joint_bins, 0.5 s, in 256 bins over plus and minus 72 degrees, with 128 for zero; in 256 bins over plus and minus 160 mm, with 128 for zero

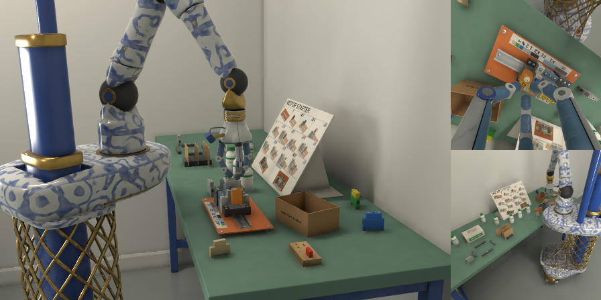R joints 68 22 0 127 0 31 -122, 196 -333 138, 0 0 -100, 58 82 0, 17, tips 0 -18 147, 14 8 146, -14 8 146. Torso joints 547. Base. Camera -753 -1193 516, 71 67 -24, 68 -73 -2

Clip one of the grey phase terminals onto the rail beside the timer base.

128 125 128 127 128 132 128 112 128 116 128 138 134 128 118 134 128 128 128 128 128
